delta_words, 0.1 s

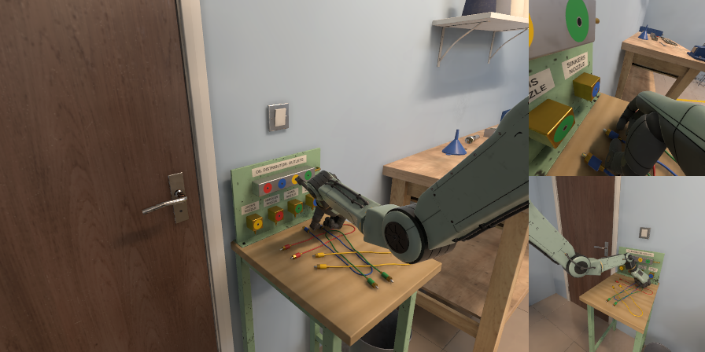R 179 538 958, -28 92 26, 82 9 57, 9, tips 22 36 129, 24 77 130, 8 52 89, -13 48 80. Base. Camera 546, -1 33 94, 100 4 0

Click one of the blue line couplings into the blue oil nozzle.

R left 2 down 12 away 2 tipaway 0 open 1t500501500i500500500m500500500r500501500 B500500500
